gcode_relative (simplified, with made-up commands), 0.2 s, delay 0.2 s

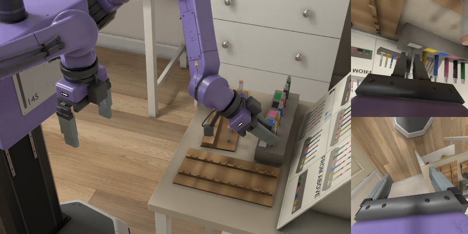R 333 -99 236, 0 0 -100, 0 100 0, 94. L 598 252 68, 68 35 -64, -45 89 0, 22. Base. Camera 874 -639 856, -41 66 -63, 85 52 -1

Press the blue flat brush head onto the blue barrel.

T2 G91 G1 X-18.9 Y-3.4 Z2.5 A-2.8 B6.3 C-1.3 S21.5
